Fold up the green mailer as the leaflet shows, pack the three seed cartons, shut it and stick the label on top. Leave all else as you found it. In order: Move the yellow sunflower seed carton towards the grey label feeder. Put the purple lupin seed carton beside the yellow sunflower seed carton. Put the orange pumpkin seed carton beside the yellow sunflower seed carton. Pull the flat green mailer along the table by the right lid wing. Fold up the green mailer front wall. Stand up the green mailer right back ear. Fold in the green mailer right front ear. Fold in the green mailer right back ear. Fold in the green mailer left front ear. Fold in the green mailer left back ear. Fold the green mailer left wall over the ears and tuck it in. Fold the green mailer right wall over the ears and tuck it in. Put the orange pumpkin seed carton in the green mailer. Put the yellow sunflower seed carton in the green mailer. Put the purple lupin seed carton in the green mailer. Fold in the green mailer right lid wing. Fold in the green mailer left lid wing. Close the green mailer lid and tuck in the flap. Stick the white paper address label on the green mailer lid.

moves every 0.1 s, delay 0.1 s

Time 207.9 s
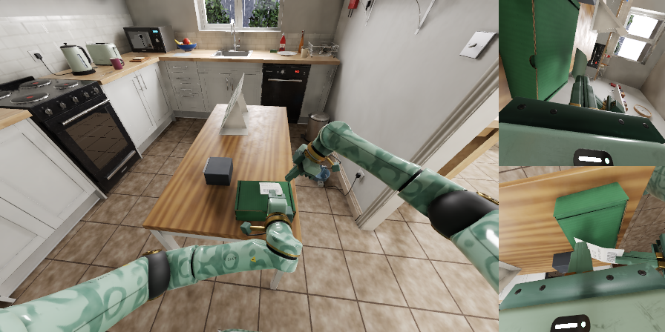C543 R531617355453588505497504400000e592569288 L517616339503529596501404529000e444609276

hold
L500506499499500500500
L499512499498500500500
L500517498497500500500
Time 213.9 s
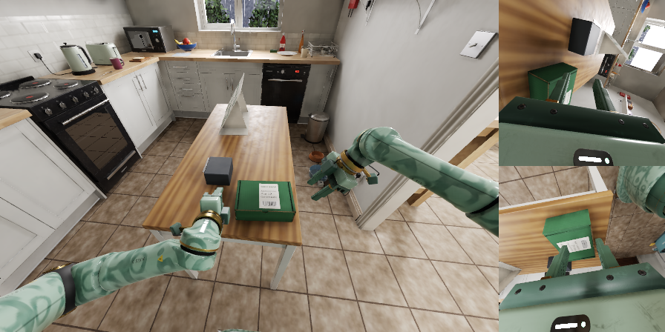C543 R548609336453588505497504400050e614566273 L472612332503544590501410544044e401604268

R509491500 L484482501
R508491499 L484482501e487489502
R509491499 L484482501e487489502
R509491499 L485483501e488490501
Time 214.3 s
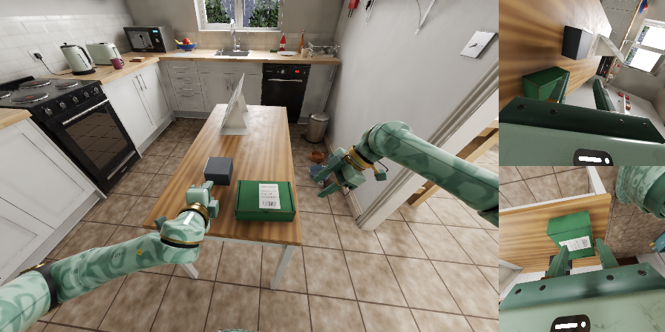C543 R552606336454588505497504400050e616563271 L465604333503544590501410544044e395600268

L491489500e494495500
R502498500 Le498498500
hold
hold
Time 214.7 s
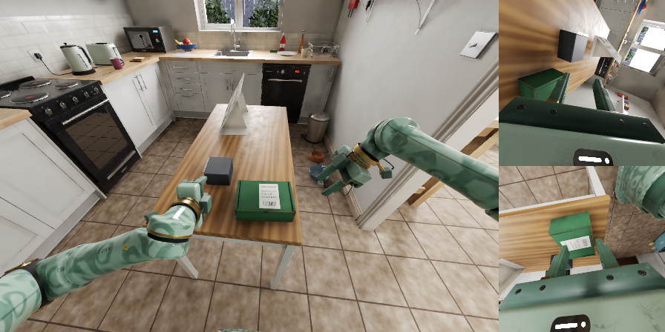C543 R553605336453588505497504400050e616563271 L463602333503544590501410544044e394599268

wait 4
L499500499
hold
hold
hold
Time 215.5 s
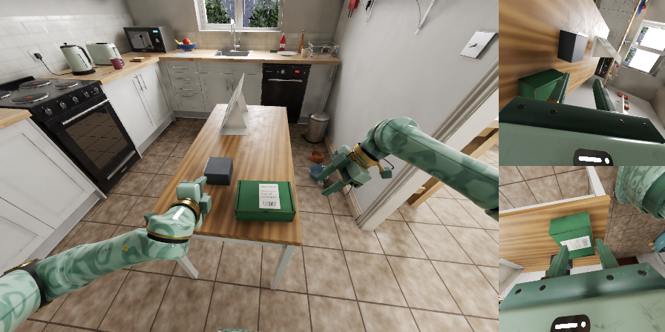C543 R553605336454588505497504400050e616563271 L463602333503544590501410544044e393599268

hold
hold
hold
hold
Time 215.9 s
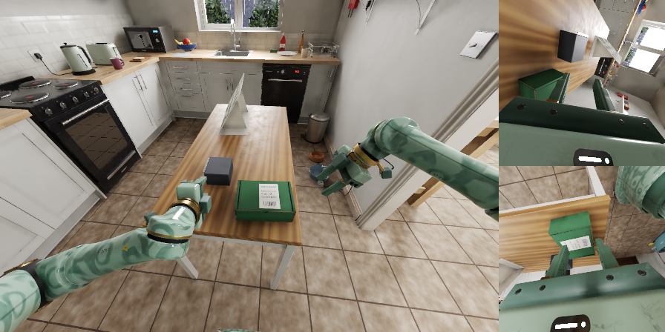C543 R553605336454588505497504400050e616563271 L463602333503544590501410544044e393599268

done
